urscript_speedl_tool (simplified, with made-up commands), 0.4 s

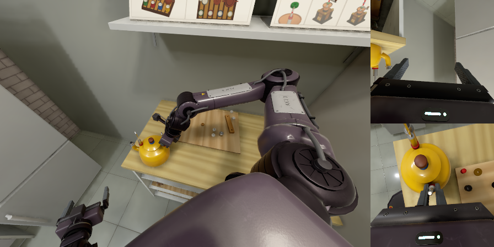R -107 526 347, -41 90 15, 34 0 94, 13. L -380 562 110, -43 47 77, -89 -9 -44, 110. Base. Head -35 48. Camera 648, 0 74 67, 100 0 0

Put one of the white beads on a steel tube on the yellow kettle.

right: speedl(in_tool([0.000, 0.000, 0.000, 0.00, 0.00, 0.00]), a=5)
right: rq_move(198)
left: speedl(in_tool([0.000, 0.000, 0.000, 0.00, 0.00, 0.00]), a=5)
left: rq_move(0)
set_base([0.000, 0.000, 0.000])
set_head([0.00, 0.00])
